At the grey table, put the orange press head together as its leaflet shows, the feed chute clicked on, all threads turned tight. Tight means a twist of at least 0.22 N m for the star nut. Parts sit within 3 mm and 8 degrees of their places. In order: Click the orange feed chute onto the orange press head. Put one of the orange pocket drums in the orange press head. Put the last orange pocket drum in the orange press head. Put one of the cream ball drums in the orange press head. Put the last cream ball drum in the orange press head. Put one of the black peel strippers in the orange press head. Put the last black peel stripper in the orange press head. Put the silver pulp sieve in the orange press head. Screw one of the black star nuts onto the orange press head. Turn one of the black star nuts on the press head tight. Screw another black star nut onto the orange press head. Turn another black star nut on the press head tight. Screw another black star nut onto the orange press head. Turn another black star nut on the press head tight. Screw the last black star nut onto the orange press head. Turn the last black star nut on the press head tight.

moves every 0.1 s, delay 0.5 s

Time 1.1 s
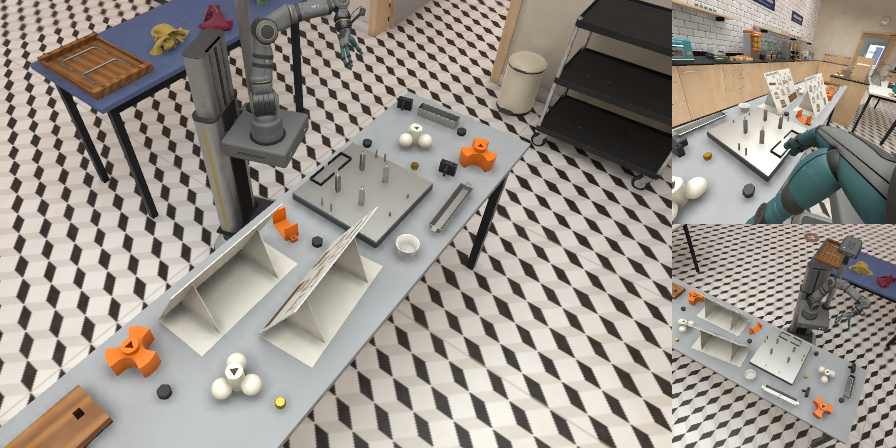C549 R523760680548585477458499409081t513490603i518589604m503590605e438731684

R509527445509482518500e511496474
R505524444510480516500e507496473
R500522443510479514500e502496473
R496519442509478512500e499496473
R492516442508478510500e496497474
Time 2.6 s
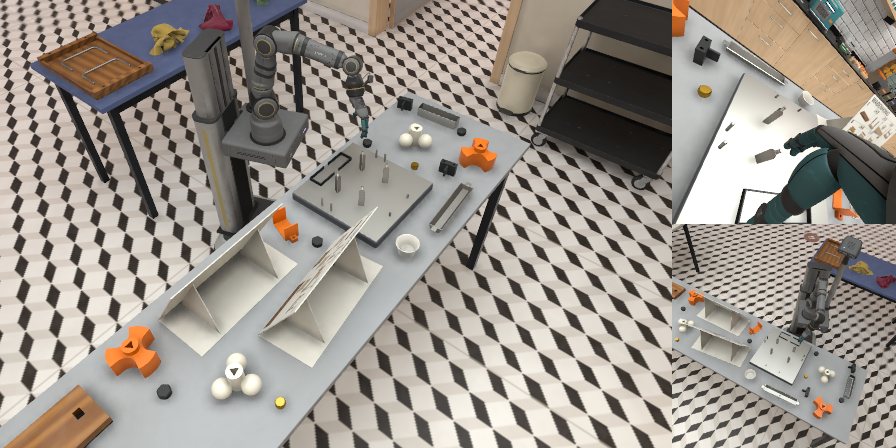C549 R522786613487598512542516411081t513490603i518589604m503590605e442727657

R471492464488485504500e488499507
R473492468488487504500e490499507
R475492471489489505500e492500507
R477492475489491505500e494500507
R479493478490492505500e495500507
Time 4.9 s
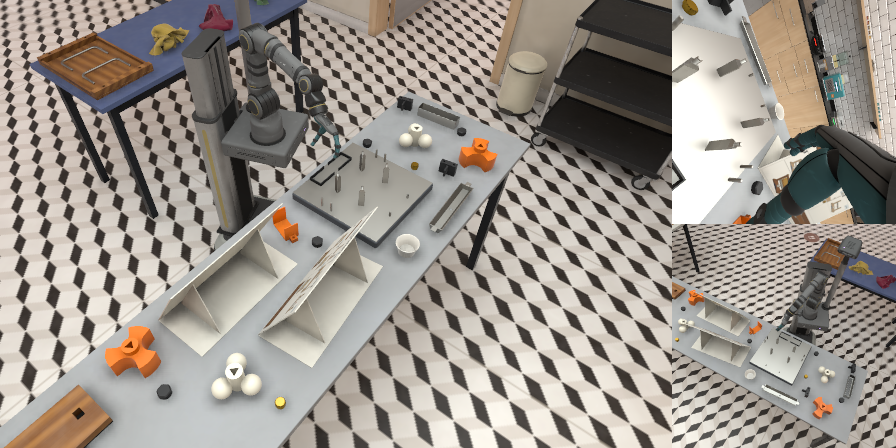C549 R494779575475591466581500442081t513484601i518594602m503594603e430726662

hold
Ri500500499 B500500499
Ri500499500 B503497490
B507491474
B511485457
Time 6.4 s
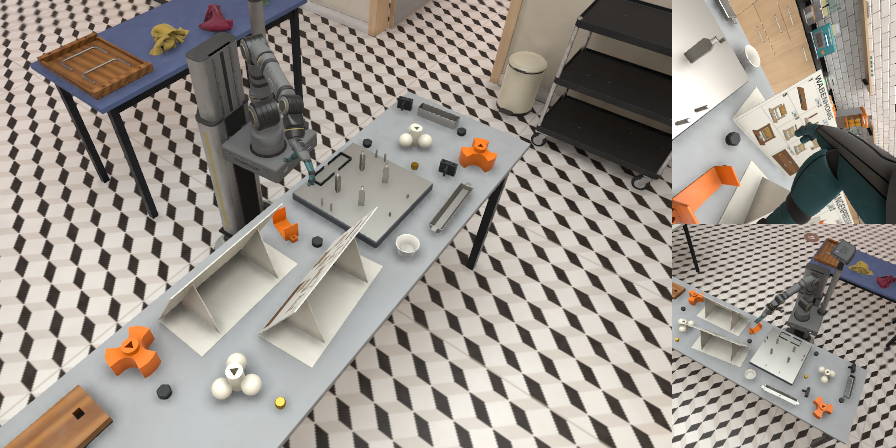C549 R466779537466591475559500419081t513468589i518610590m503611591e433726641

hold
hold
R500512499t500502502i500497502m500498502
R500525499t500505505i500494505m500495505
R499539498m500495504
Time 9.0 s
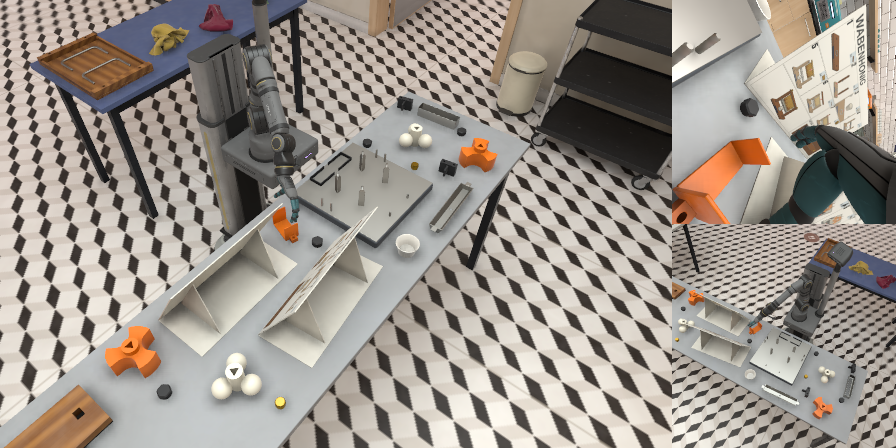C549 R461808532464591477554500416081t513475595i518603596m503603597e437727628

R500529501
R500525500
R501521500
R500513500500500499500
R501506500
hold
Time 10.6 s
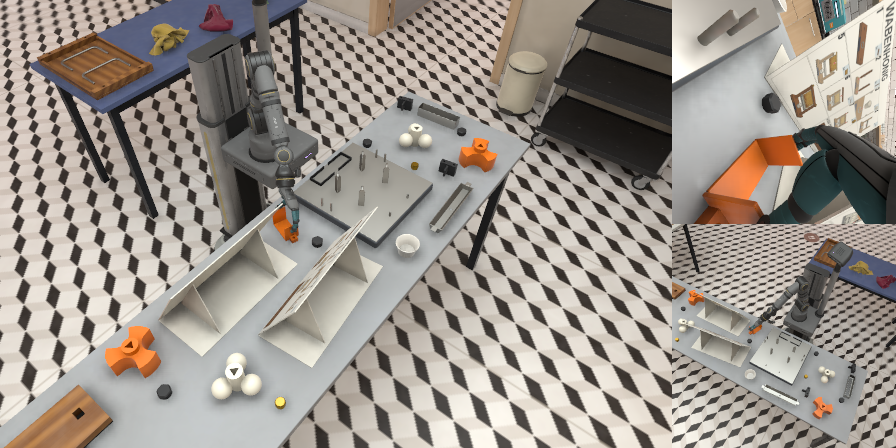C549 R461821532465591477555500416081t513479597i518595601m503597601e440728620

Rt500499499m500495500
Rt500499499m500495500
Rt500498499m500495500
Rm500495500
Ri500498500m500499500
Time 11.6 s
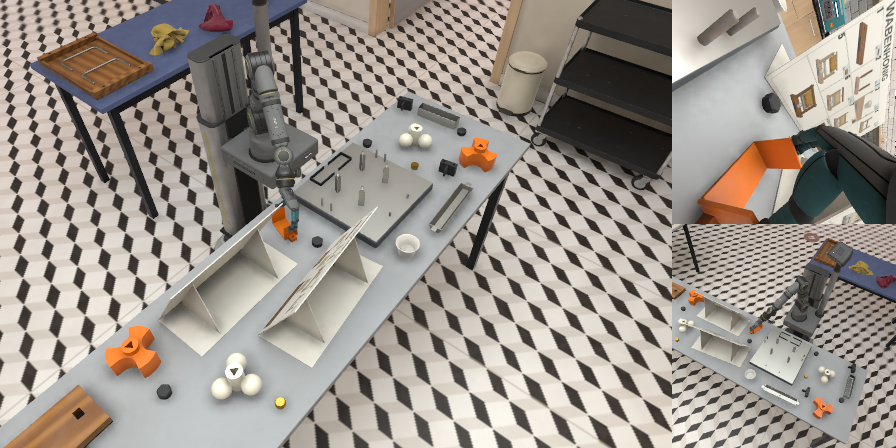C549 R461821532465591477555500416081t512471592i518593602m504583605e440728620

Ri500486503
Rt500512504
Ri500485503
hold
R500499499
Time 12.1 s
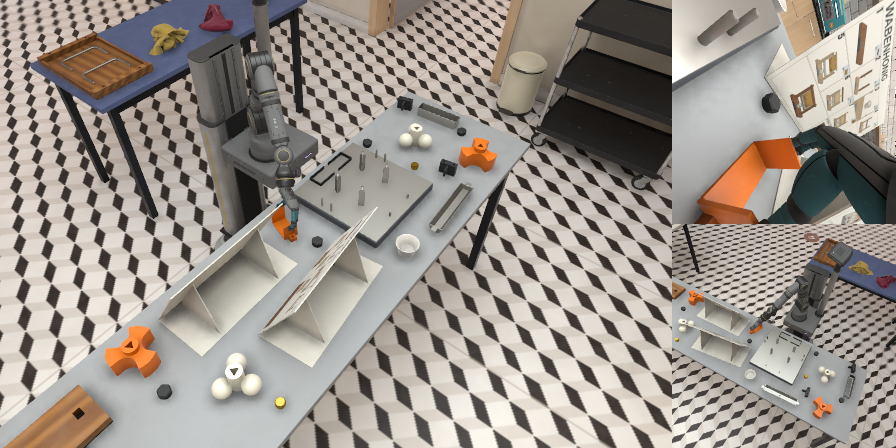C549 R461821532465591477555500416081t513480598i518586605m504582605e440728621

R501487499500499501500t501509503m500486499
R504474500499497501500
R515464504498491501500t498508502i499484503
R525464508498484501500
R533467510498479501500
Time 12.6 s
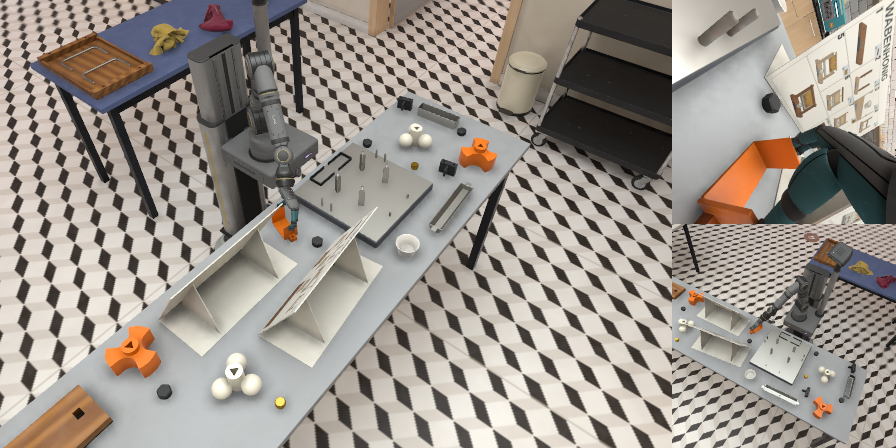C549 R461821532465591477555500416081t512482599i518587605m504582605e440728621

R535469511498478501500
R536471511498477501500t496508503m501487500
R536471511498477501500
R536472511498477501500
R535472512498477501500
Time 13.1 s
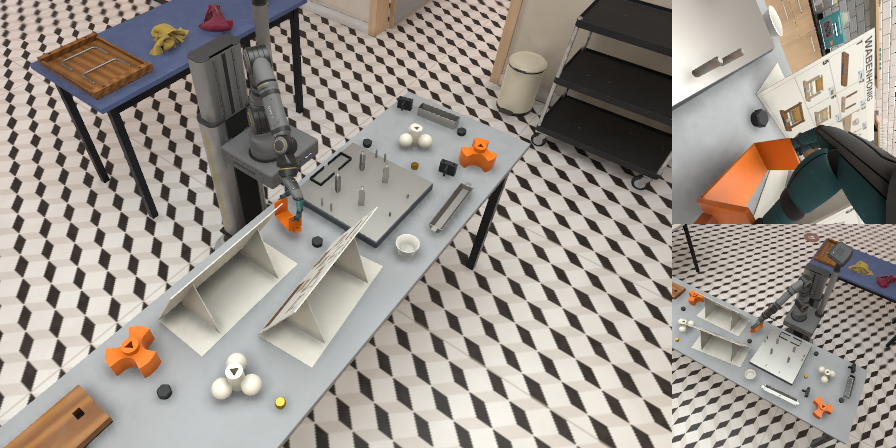C549 R468808535468590470568499426081t514481599i517585605m503581605e437727629

R535472513498477501500
R535471513498477501500
R535472513498477501500
R535472514498477501500
R534472514498477500500
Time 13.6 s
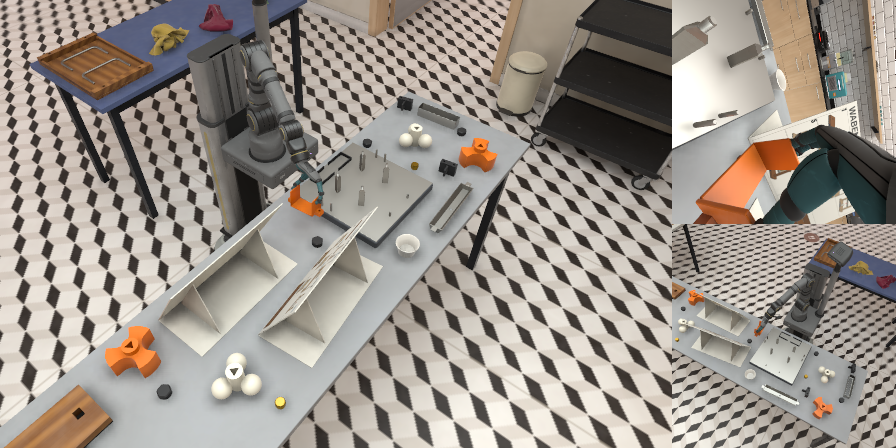C549 R484796540479588458588499453081t513480598i517585605m504581606e434726633

R535472514498477500500
R534472514498477499500
R535472514498477499500
R534472514498477499500
R534472514498477499500
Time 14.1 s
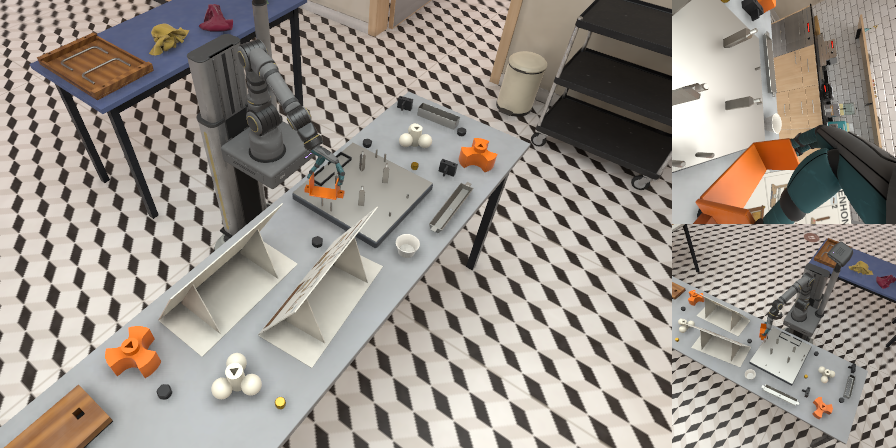C549 R500783546494586450599499487081t513480598i517585605m504581606e433726633

R534472513498478499500
R534471513498478499500
R534472512498477499500
R534472512498477499500
R535473511498477498500
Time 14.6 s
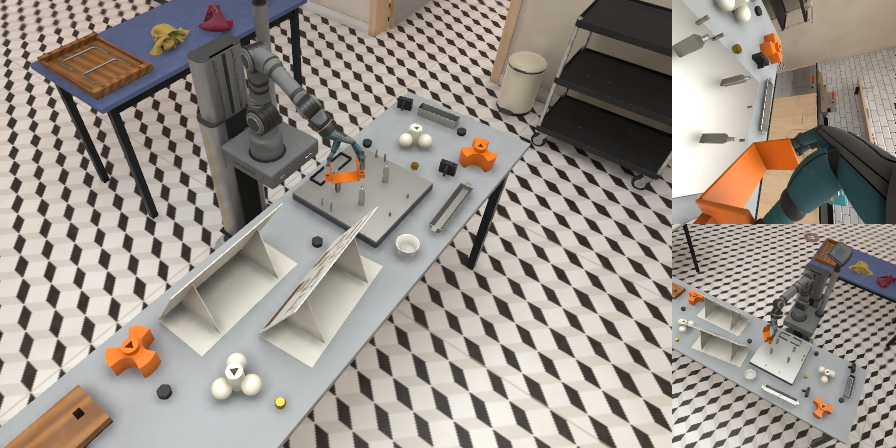C549 R515771552513585448598499522081t513480598i517585605m504581606e437727630

R535474511498478498500
R537478509499477499500
R538486506500478499500
R538505500501481501500
R535525494502485502500
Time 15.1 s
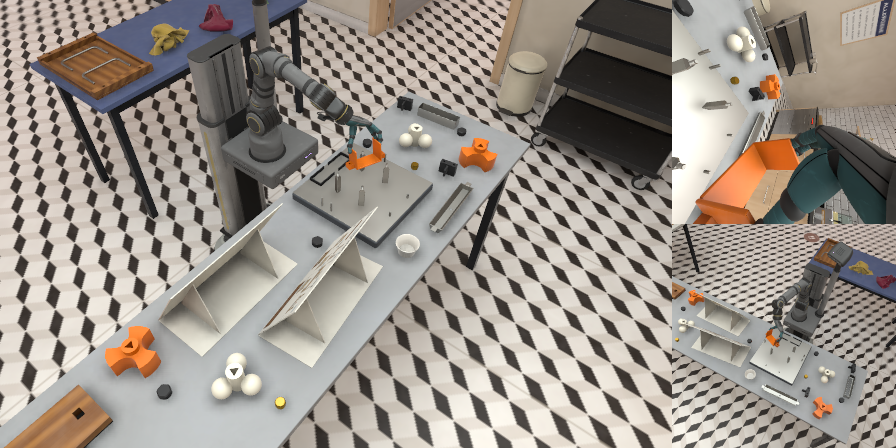C549 R531758558531583453584499554081t513480598i517585605m504581606e446728623

R528543488503491504500
R521552485503496504500t497509503i501486503m500488500
R515555485503499504500
R512555487503500504500
R510554489503501504500
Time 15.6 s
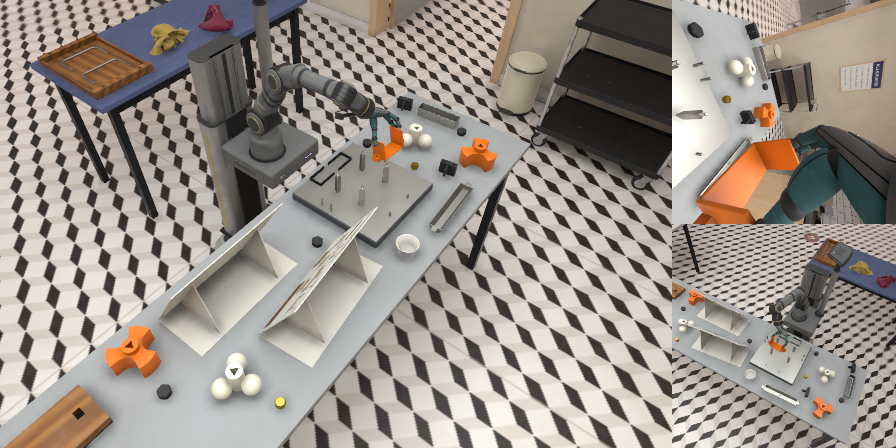C549 R549758561543584466562499578081t513480598i517585605m504581606e462738610

R509553491503501504500
R508552491502500504500
R507550492502500504500
R506544493502500503500
R505535495502500502500i499483503
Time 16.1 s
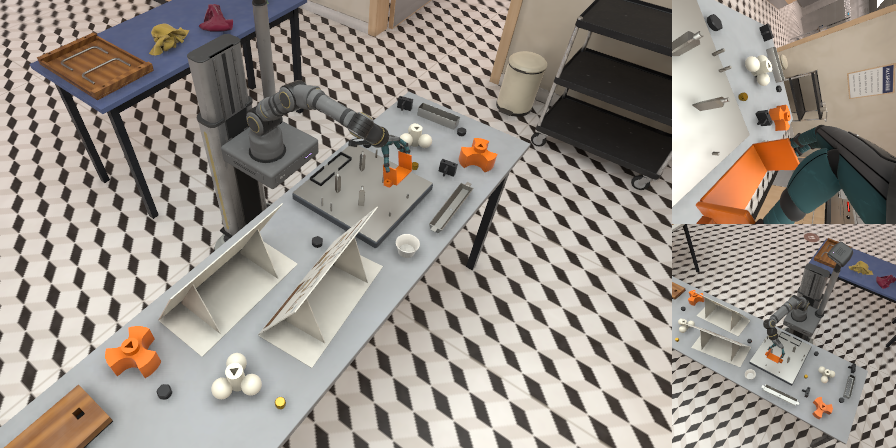C549 R556782555538588471561499579081t513479598i519586605m504581606e470747602

R503521496
R501509498
hold
hold
hold
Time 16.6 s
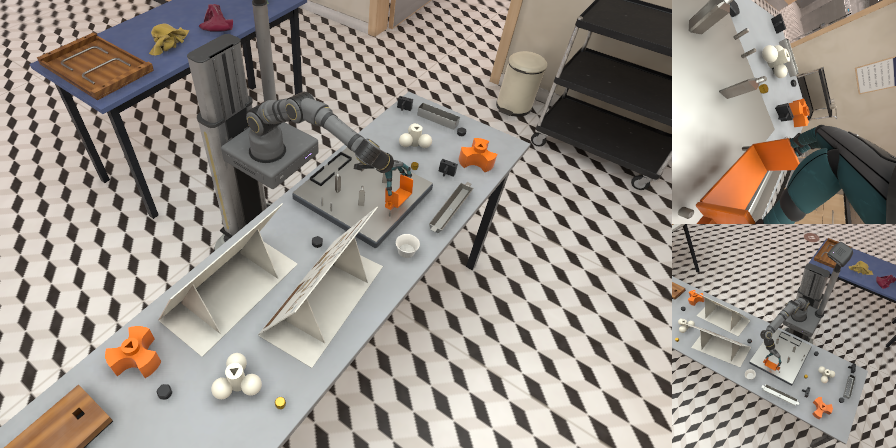C549 R558801552534591474561500579081t513479598i519586605m504580606e474755598

hold
R501500501501500502500
R502501503502500503500
R503502505503500504500t499509503i498484502
R503502505503500504500
R502503504
R501504502501499502500
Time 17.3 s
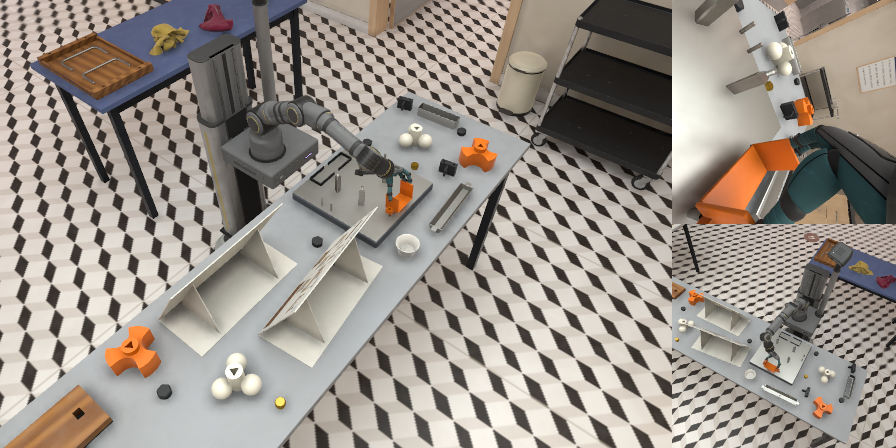C549 R559803552534591475561500579081t513479598i519585606m504580606e475756597

R500506501i500487503
R500506500
R500506499
R500506499t497509503i499481503
R500508499
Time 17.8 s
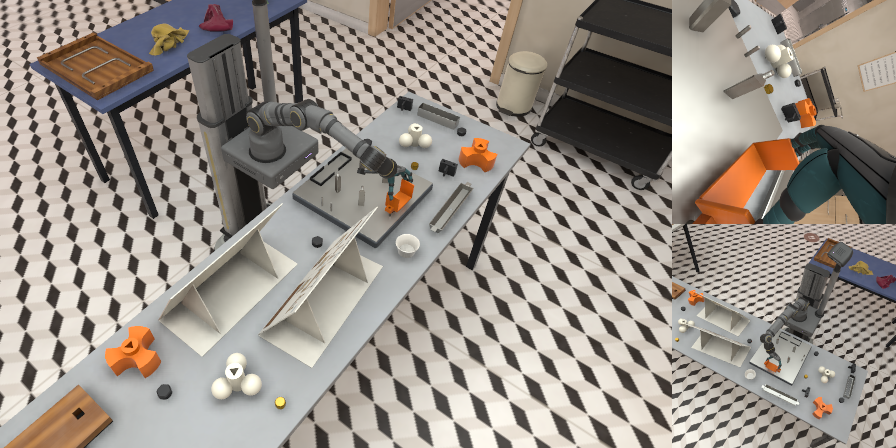C549 R560805554529593478561500579081t514480598i517583606m503580606e477760596

R500500499
R500499499
hold
hold
hold
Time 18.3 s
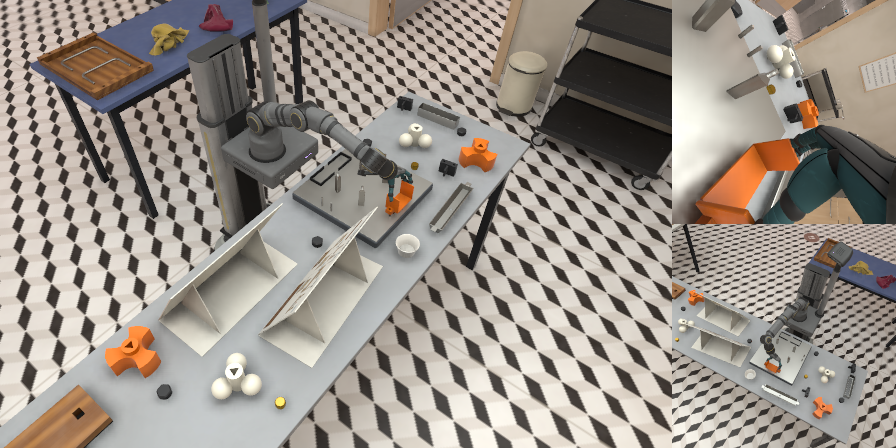C549 R560806554529593478560500580081t513480598i517585605m503580606e477761596

hold
R500496499
R500493499
hold
R499496500
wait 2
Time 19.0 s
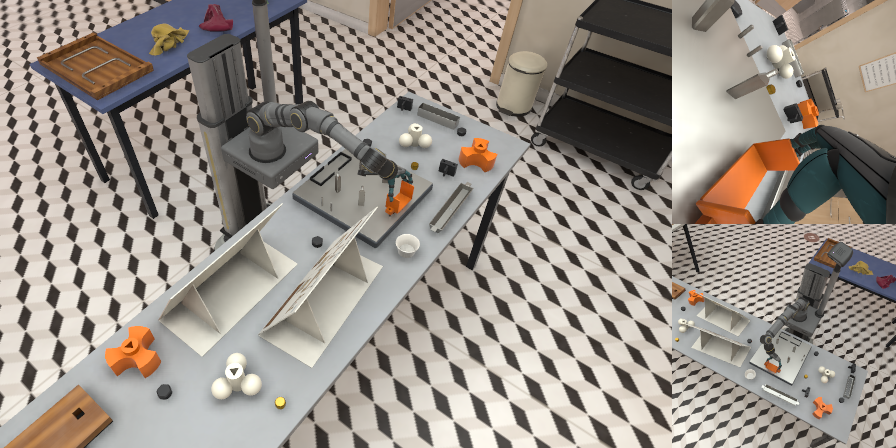C549 R560806554528593478560500580081t513480598i517584606m503580606e477761596

hold
hold
hold
R500499500
R500499501
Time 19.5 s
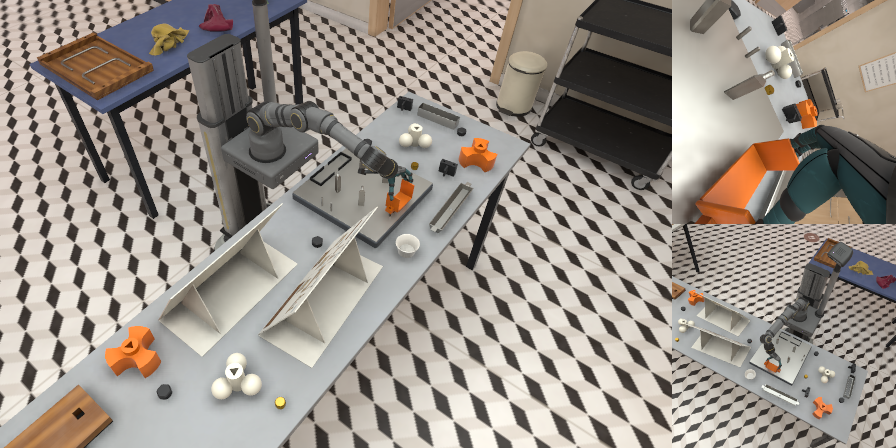C549 R560804554528593478560500580081t513480598i517584606m503580606e477761596

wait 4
R499501499500500499500
R499503499
R499505499499500499500
R499505500t497509503i500485503m501488499
R500506500
R500506500
R500508500i500481503m500489499
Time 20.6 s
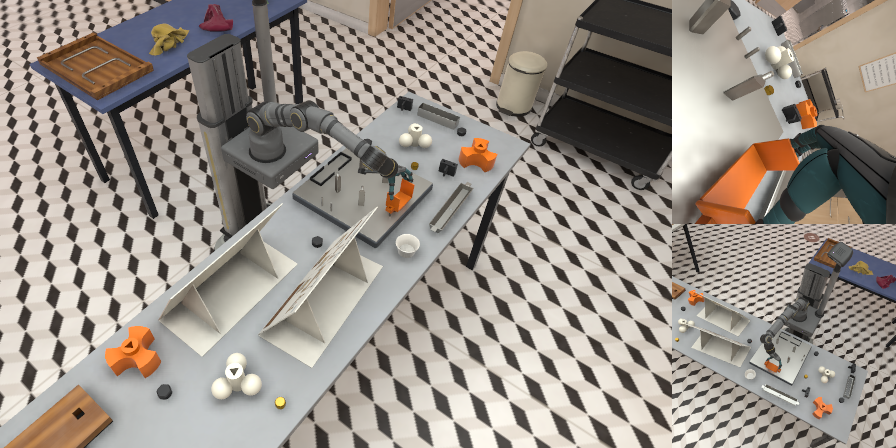C549 R560805554529593478560500580081t513480598i517584606m503580606e477760596

R500500500500500500500
hold
hold
Ri499485503m501488500
hold
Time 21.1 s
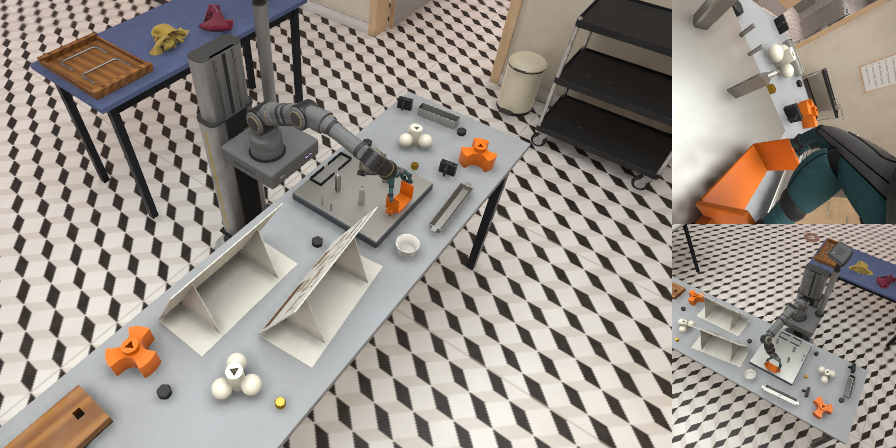C549 R560806554530593478560500580081t513479598i518586605m504580606e477759596

hold
R500497499t498509503i499481503m500489499
R500494499
R500493499
hold
hold
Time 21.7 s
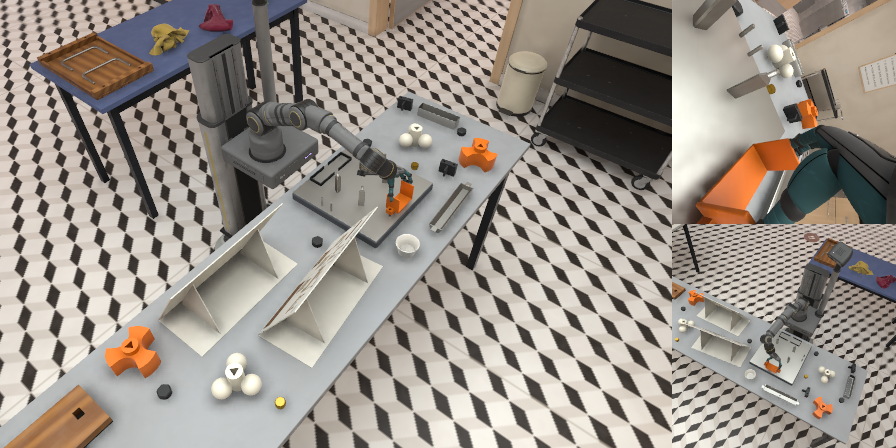C549 R560806554530593478560500580081t513479598i518587605m504580606e477759596

hold
hold
R500501501501500501500
R500502502
R501504502
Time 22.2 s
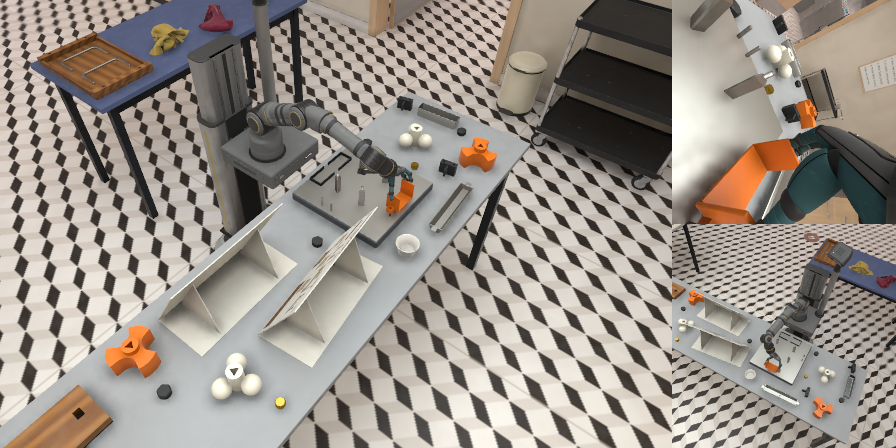C549 R560804554530593478560500580081t513479598i518584606m504580606e477759596

R500504501
R500505500
R499505500
R499506500
R500505500
R500505500
R500506500
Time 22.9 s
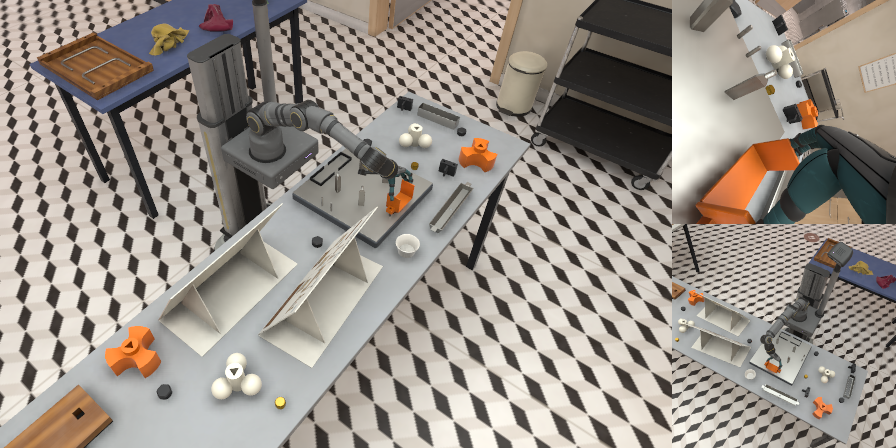C549 R560806555529593478560500580081t513479598i518584606m504580606e477760596

R499506500
R499505500
hold
hold
R500500500
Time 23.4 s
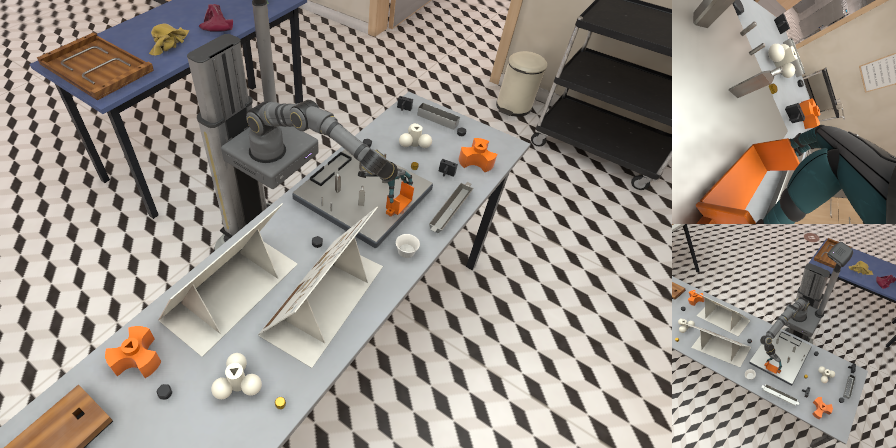C549 R560809555529593478560500580081t513479598i518584606m504580606e477760596

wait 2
R499500499t499512504i499482503m500487500
R499502499i499481502m500486499
R499504500
R500506500t499513504i499479503
R500507500i499482502m501486499
R500509500
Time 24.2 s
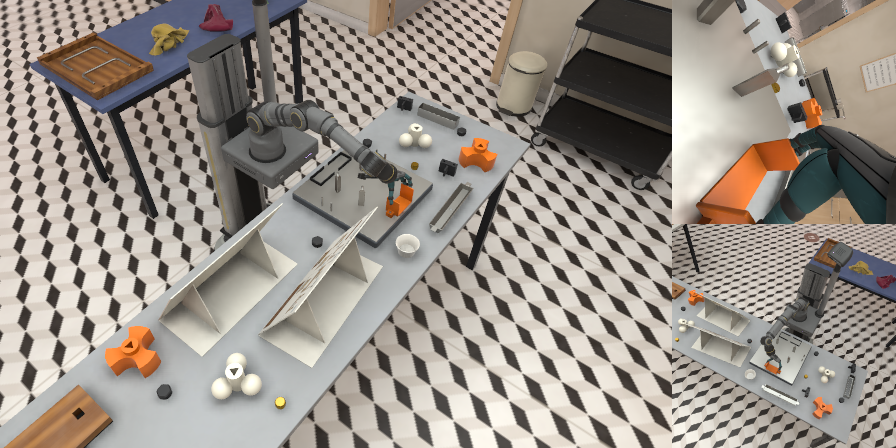C549 R560811555529593478560500580081t513479598i518584606m504580606e477760596

R500511500
R500513500
R500514500
R501516499t502521507i501485503m501488499
R501517499
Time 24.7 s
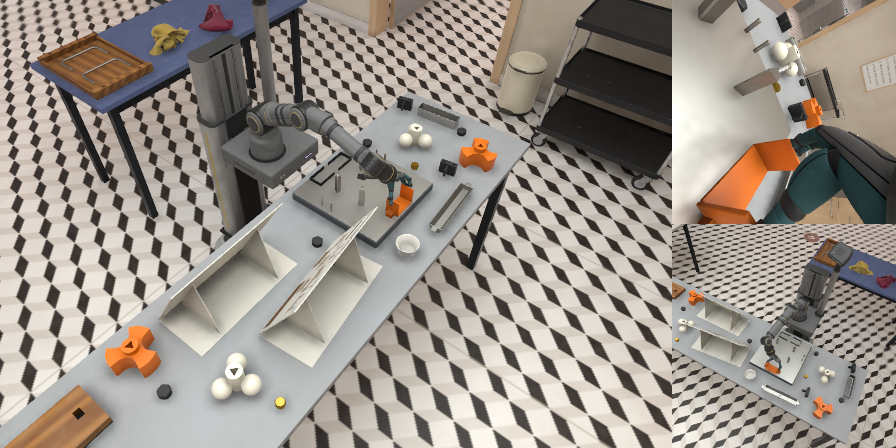C549 R560811555529593478560500580081t512480598i517583606m503580606e477760596

R501519499
R501501499
hold
hold
Rt500521505m500487499
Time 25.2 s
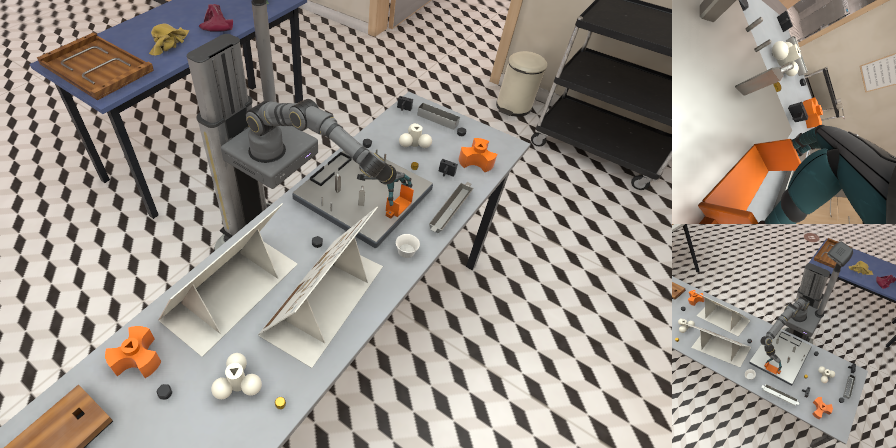C549 R560812555530593478560500580081t510479598i516585605m503581606e477760596

hold
hold
R501501501
R501499502
R501498502
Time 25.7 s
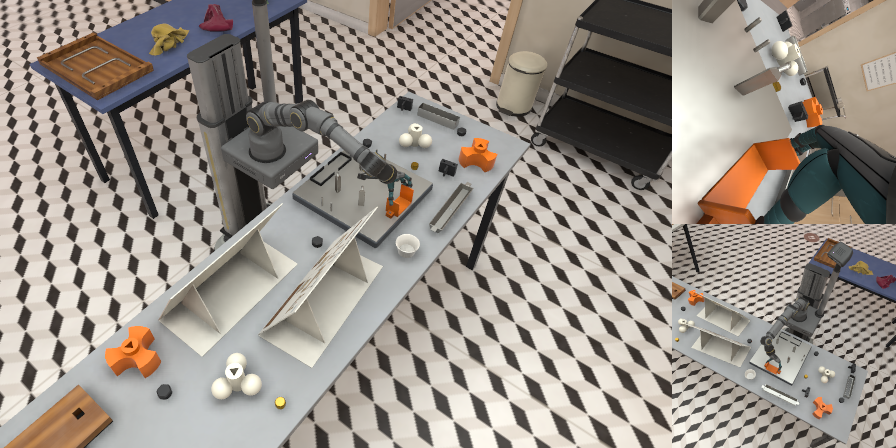C549 R560811554528593477561501580081t512481599i518588605m503582606e477760596

Rt498518504m501485499
R501499502
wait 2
R500499500500500500500
hold
Rt496518504i499479504
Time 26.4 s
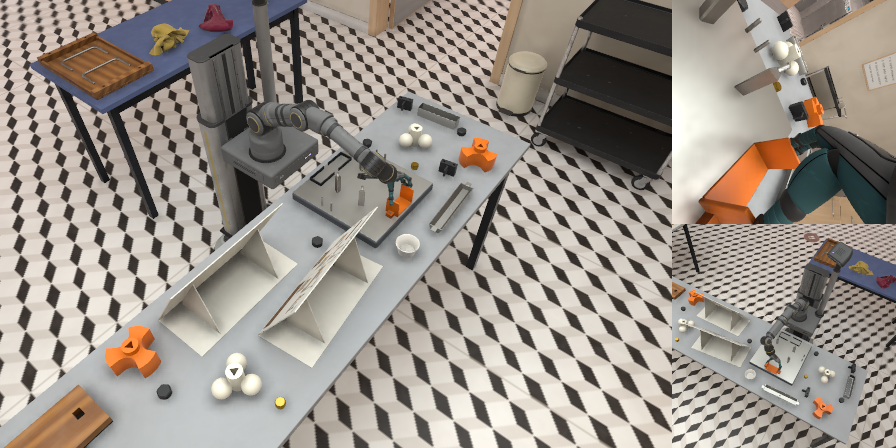C549 R560811554528593477561501580081t513482600i518588605m504583605e477760596

hold
R500499500500500500500
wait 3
Rt498514504i499485503m500489500
R500499501501499499500t499503501i500496501m500497500
R501499502502499499500t500499500i500501500m500501500
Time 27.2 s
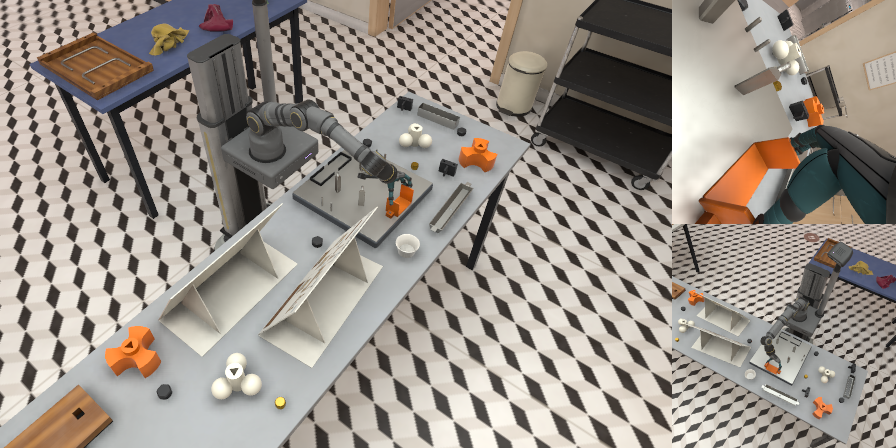C549 R560811554527593476561502579081t513482600i518588604m504583605e477760596

Rt500499499i500502499m500501500
Rt500498499i500502499m500501500
Rt499497498i500502499m500502500
Rt500496497i500506496m500508498
Rt500495494i500509494m500515493
Rt500497496
Rt499500498
Rt500503502
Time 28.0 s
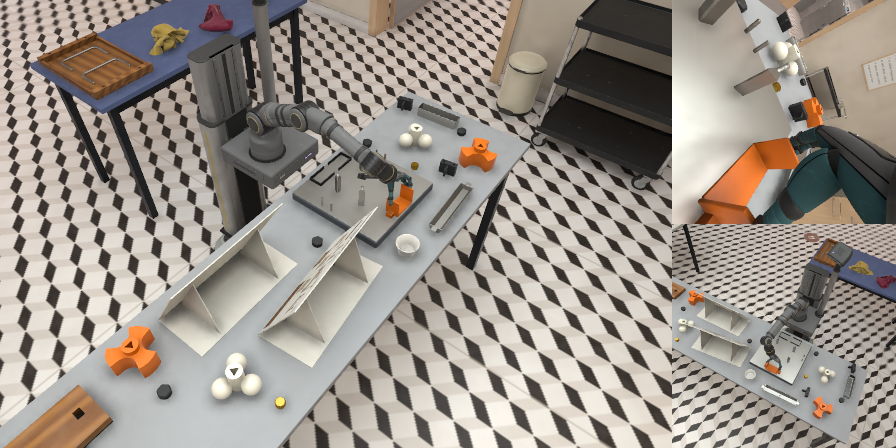C549 R560811554528593478560501580081t513477598i518591603m504585605e477761596

Rt500504504
Rt500504503
hold
R499496500t500503501
R496484501t500503501
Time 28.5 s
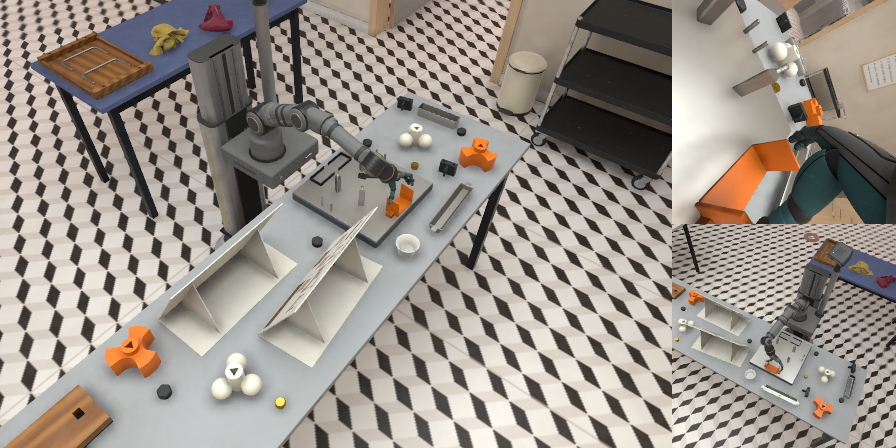C549 R560811555528593478560500580081t513473593i518600597m504600599e477761596

R490470500500501499500
R476462492499504498500
R462462482498508497500t500499500
R451465474497511497500t500499500
R447468471497512497500t500501501i499498501m500497502
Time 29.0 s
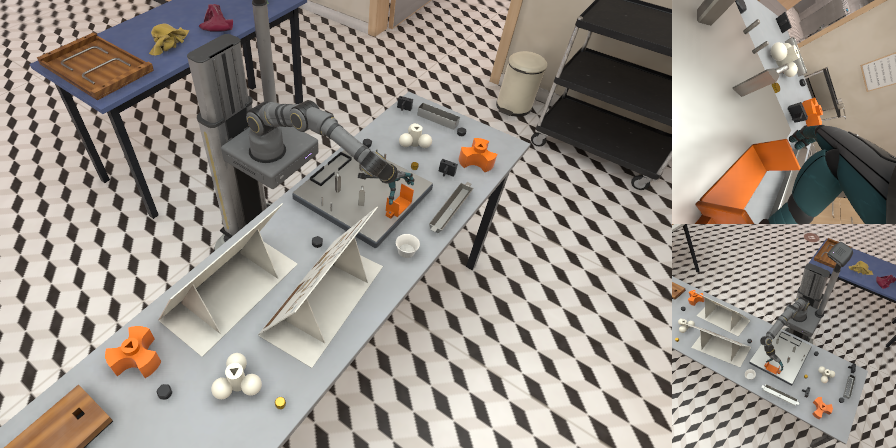C549 R560809555528593478560500580081t513478597i518600597m504600599e477760596

R447469469497512497500t500508505i499493505m500492506
R447470469497512497500t500512506i500490506m500489506
R447470468497512497500i500489506m500488504
R447470469496512497500t500508503i500488504m500487502
R447470469496512497500t500510502i500490503m500490501
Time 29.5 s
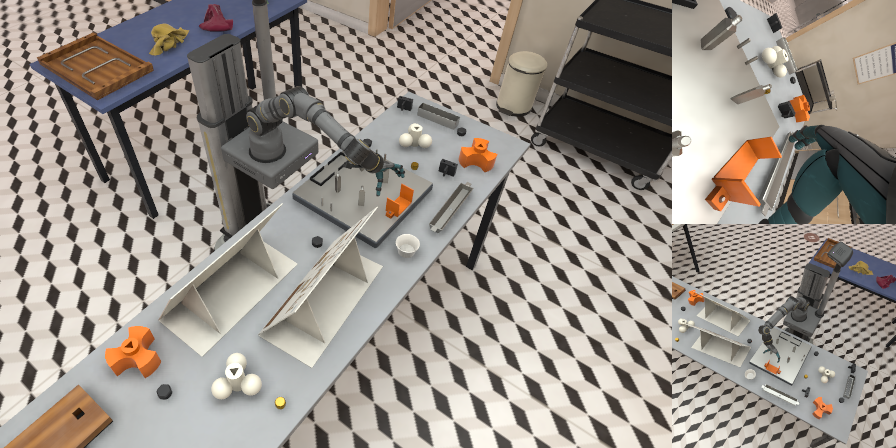C549 R544793547529591472569500572081t513479597i518600597m504600599e466746600

R447470469496512497500t500509501i500492501
R448470469496512497500i500494500m500496500
R448470469496512498500t500502500i500498500m499500500
R448470469496512498500t500507501i500496501m500496500
R448471469496512498500t500501500i500499500m500499500
